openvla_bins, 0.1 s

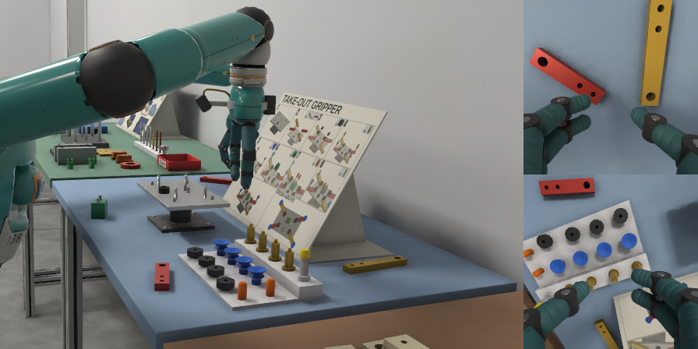R -29 0 1102, -5 98 20, -14 -20 97, 42, tips 0 -30 146, 12 29 147, -12 29 147. L -55 -29 1776, -6 98 19, 96 0 29, 40, tips 0 29 145, 12 -28 146, -12 -28 146. Base. Camera 1217, 5 -98 -19

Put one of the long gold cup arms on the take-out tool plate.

128 128 128 128 128 128 85 128 128 128 128 128 128 128 128 128 128 129 128 128 128 128 84 128 128 128 128 128 128 128 128 128 128 128 128
